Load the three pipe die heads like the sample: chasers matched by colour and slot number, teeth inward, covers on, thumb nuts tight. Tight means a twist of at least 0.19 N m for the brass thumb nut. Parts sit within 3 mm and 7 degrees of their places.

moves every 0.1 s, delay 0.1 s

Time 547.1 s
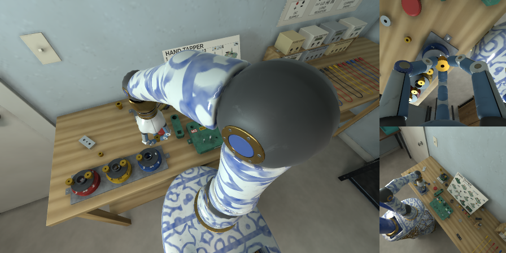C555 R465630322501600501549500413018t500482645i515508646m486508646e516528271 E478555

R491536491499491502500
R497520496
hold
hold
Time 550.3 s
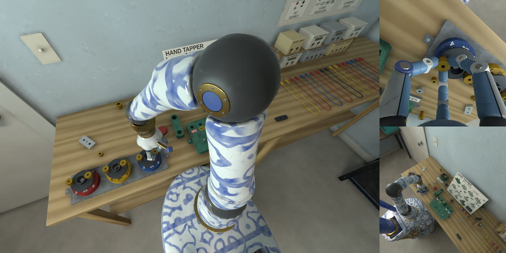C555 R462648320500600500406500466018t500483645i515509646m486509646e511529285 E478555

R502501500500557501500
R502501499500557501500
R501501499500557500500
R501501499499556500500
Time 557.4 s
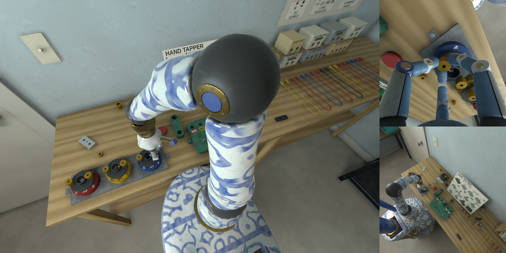C555 R462648320500600500423500437018t500484645i517509646m485507645e510529284 E478555

R501499499499558500500i477489486
R500499498499558501500m521491487
R500499498500558501500
R500499498500559501500
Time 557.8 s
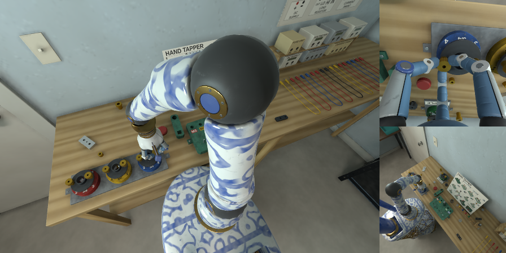C555 R463648319500600500400500506018t500485644i517509646m485507645e510529284 E478555

R499499498500558501500t500514492i476488485m522491486
R499499499500558501500
R498499499500558501500
R498499499500558501500t500515492i475487484m524490485
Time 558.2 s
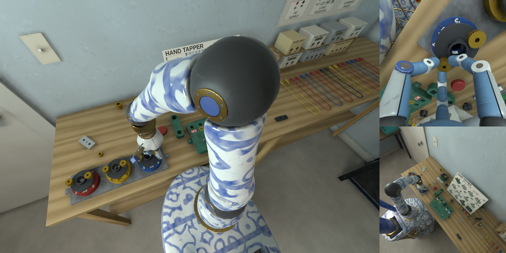C555 R462648319500600500439500580018t500485644i517509646m485507645e510529283 E478555

R498499499500558501500
R498499500500558501500
R498499500500558501500
R498499500500558501500
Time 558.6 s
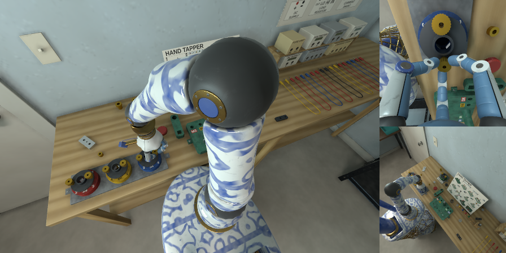C555 R462648319500600500531500595018t500485644i517509646m485508645e509529283 E478555

R498499501500558501500
R498499501500558501500
R499499501500558501500
R499499501500558501500
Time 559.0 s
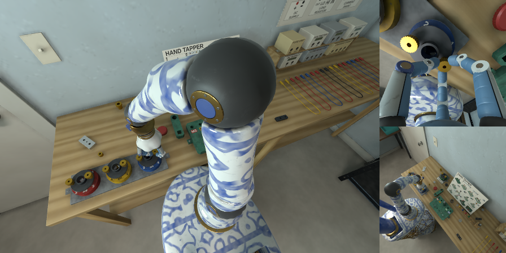C555 R462648319500600500592500539018t500485644i517509646m485508645e509529283 E478555

R499499501499558501500
R500499501499546500500
R500499501500523500500t500514493i474488484m523490486
hold
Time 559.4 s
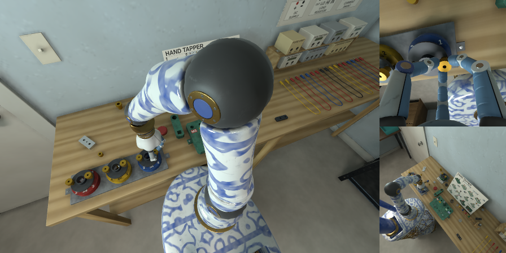C555 R461648319500600500592500461018t500485644i517509646m486508645e508529283 E478555

R500499500t500511494i477490486m520492488
Rt500507496i482493491m516495492
Rt500504498i490496496m508497496
R500498500500499500500t500501500i500499500m500499500
R500498500500498500500t500499500i501500500m499500500
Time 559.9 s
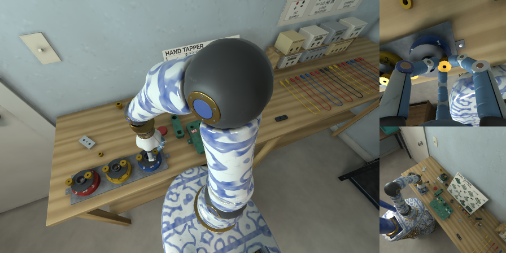C555 R461648319500600500590500457019t500485644i518509646m485509645e508529283 E478555

R500498500500497500500t500499500m499500500
R500498500500492500500t500498499i501500499m499501499
R500499500500485500500t500498499i501501499m498501499
R500500499500473500500t500497500i503502500m498502500
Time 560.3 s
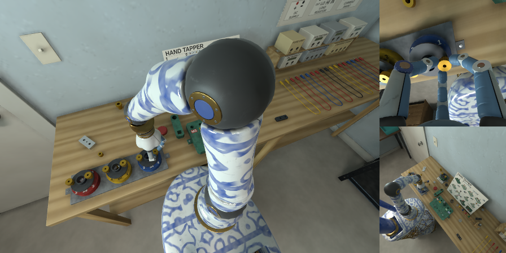C555 R461648319500600500593500463023t500483645i520510646m483509645e509529282 E478555

R501500499500458499500
R501500499500448499500i501501500
R501500499500445500500t500497501m498501501
R501500499500445500500t500495501m498501501
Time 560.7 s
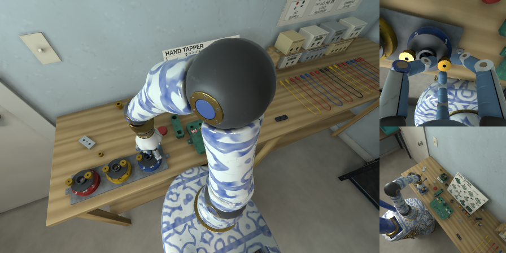C555 R461648319500600500598500518028t500480645i522512646m481511645e509529282 E478555

R501500500500445499500t500495501i500501500m497502501
R501500500500444499500
R501500500500444500500t500498501
R502499500500444500500
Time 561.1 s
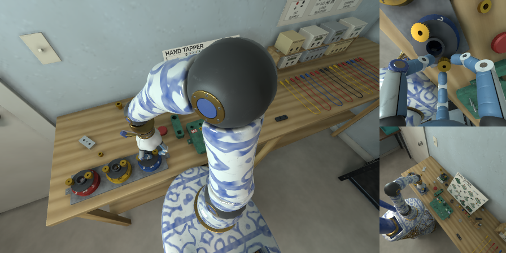C555 R462648319500600500554500584033t500475646i522512646m479512646e509529283 E478555

R501499501500445500500i501500501
R501500501500445499500
R501500501500444499500
R500500501500444500500
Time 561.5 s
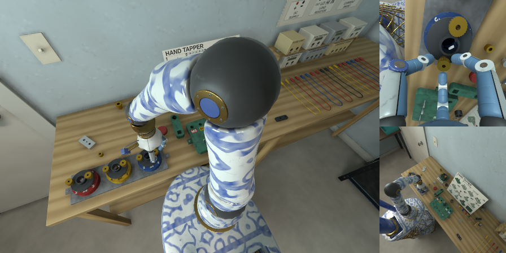C555 R462648319500600500475500597035t500474646i522513647m478513646e510529283 E478555

R500500501500445500500
R500500501501445499500
R501499501501444499500
R500499501500444499500
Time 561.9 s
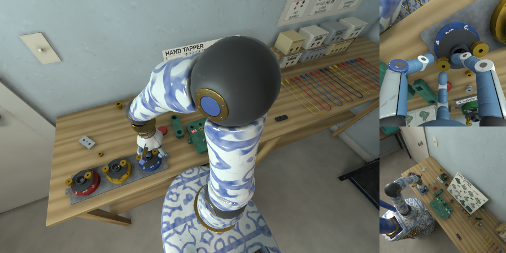C555 R462648319500600500418500557035t500474646i523513647m478513646e510529283 E478555

R500500501500445499500
R499500501500445499500
R499500501500445500500
R499500500500444500500
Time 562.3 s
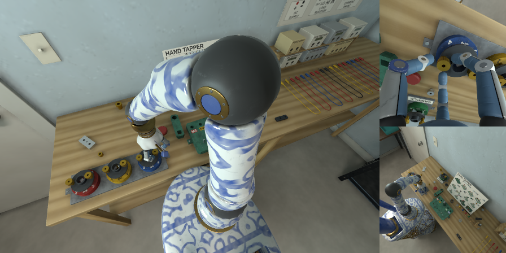C555 R462647320500600500405500468035t500474646i523513647m478513646e510529284 E478555

R500500500500444499500
R499500500500444499500
R499501500500445499500e502500506
R499501500500457500500
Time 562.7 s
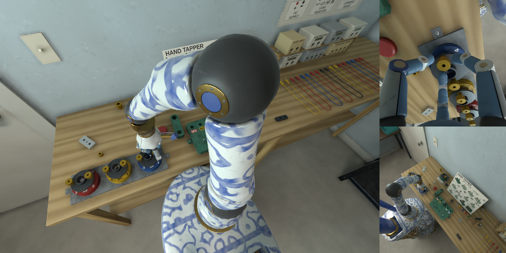C555 R462648320500600500459500409035t500474646i523513647m478513646e510529285 E478555

R500500500500479500500
hold
R500500500
hold
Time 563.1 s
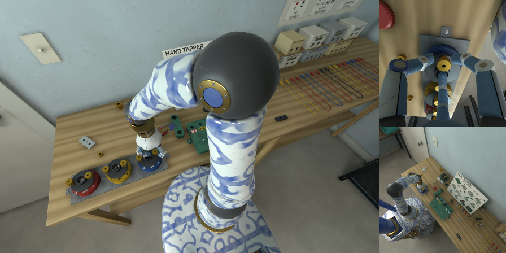C555 R462648320500600500497500400035t500474646i523513647m478513646e511530286 E478555

Rt500505500i495497499m503498500
hold
Rt500505500i495497500
Rt500504500i496498500m503498500
Ri500501500m503498500
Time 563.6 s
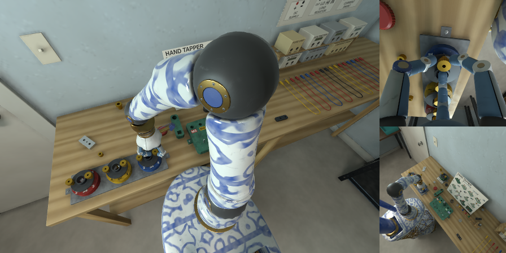C555 R462648320500600500497500400027t500479646i519511647m481511646e511530286 E478555

Rt500503499i495497498m504498499
Rt500509496i486492493m512493494
Rt500509495i485491492m512493493
R500500500500512500500t500507497i488493494m508495496
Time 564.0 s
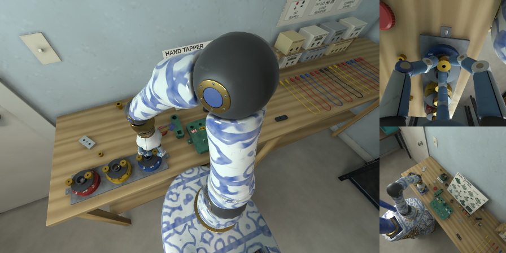C555 R462648320500600500497500400021t500483646i518510647m484509645e511530286 E478555

R501500501500535501500t500507496i486492493m510495495
R501499501500551501500t500509496i484492492m511494494
R501499500500557500500t500510495i483492491m512492493
R501500500500558500500t500512494i480490489m515490491
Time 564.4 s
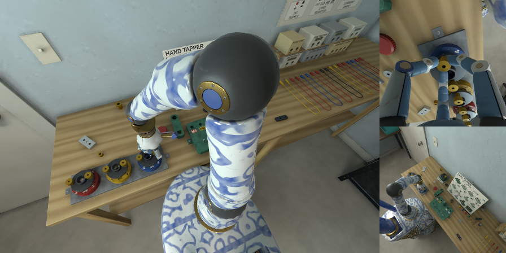C555 R462648320500600500446500416019t500484645i517509646m486510645e511530286 E478555

R501499500500558501500t500513493i478489487m517488489
R501499499500558501500t500514492i477489486m518488488
R501499499500558501500
R501499499500558500500t500514493
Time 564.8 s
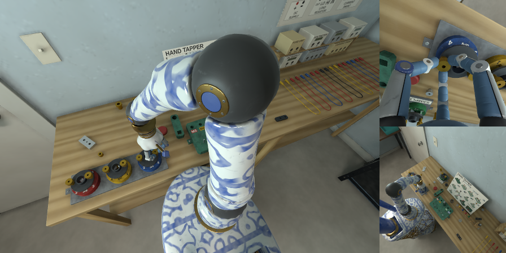C555 R462648319500600500401500486018t500484645i517508646m485509645e510529285 E478555

R501499499500558500500t500515492i476489485m519488487
R500499499500558501500m520487487
R500499499500558501500t500516492i475488485
R500499499499558501500m520487486
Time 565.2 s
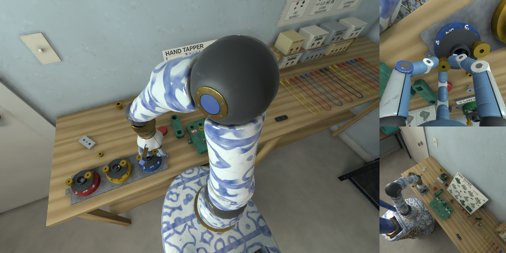C555 R462648319500600501424500566018t500484645i516509646m485509645e510529284 E478555

R499499499499558501500
R499499499500558501500
R499499499500557501500
R499499499500557500500t500515492i477489486m519488487
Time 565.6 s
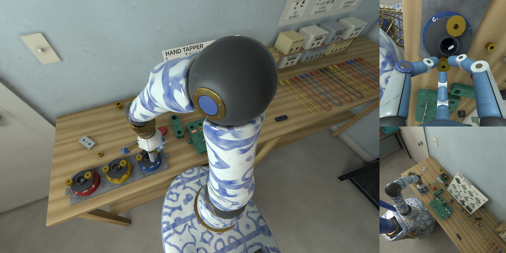C555 R462648319500600500500500600018t500484645i516509646m485508645e510529283 E478555

R499499499500558500500
R499499500500558501500
R499499500500558501500t500513493i478489487m519488488
R499499500500558501500
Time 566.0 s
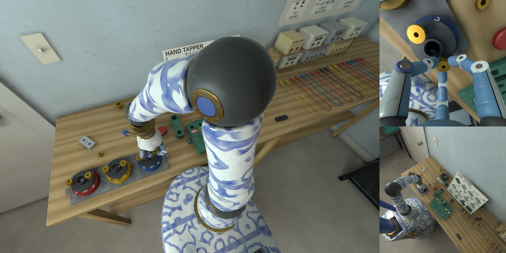C555 R462648319500600500575500566018t500484645i516510646m485508645e509529283 E478555

R499499500500558500500
R499499500500558500500
R499499501500558501500
R499499501500545501500
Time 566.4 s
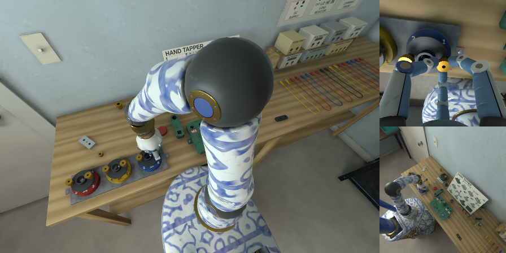C555 R462648319500600500599500486018t500484645i516510646m485509645e508529283 E478555

R499499500500522500500
hold
hold
R499498500t500510495i483491490m514491492
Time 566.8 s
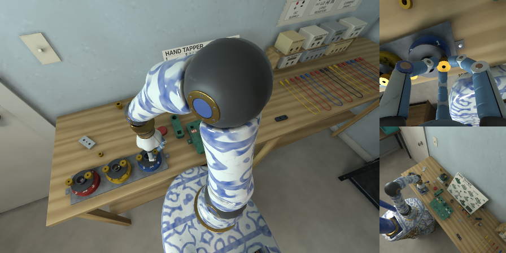C555 R461648319500600500590500457018t500484645i516509646m485509645e508529283 E478555

R499498500500498500500t500503499i494497498m505497498
R499497500500497500500t500499500i500501500m499500500
R499497500500495500500t500499500i501500500m499500500
R500498500500488500500t500498499i501500499m498500499
R500499500500479500500t500497500i501500499m498501500
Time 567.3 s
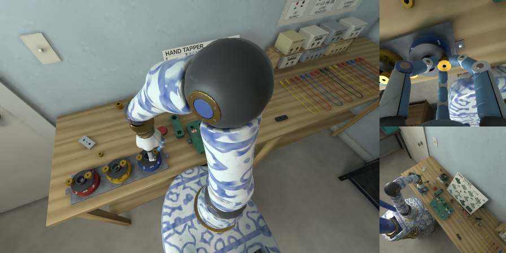C555 R461648319500600500592500460023t500483645i519511647m484510645e508529283 E478555

R500500499500465500500t500496500i502501499m497502500
R501500499500452500500m498502500
R501500499500446499500m499501500
R501500499500444499500t500498500m499501500
